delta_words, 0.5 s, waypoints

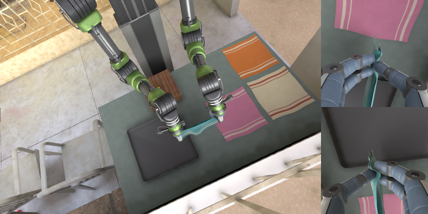R -100 907 236, 0 100 0, -34 0 94, 0, tips 0 -6 141, 12 8 144, -12 8 144. L 88 908 317, 0 100 0, 46 0 -89, 0, tips 0 7 142, 12 -8 144, -12 -9 144. Base. Camera 1081, -19 90 38, 98 20 0

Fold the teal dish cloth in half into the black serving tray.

R left 1 up 1 tipaway 0t500512494i500490496m500489495 L left 2 ccw 1t500486493i500510496m500510496 B515363498
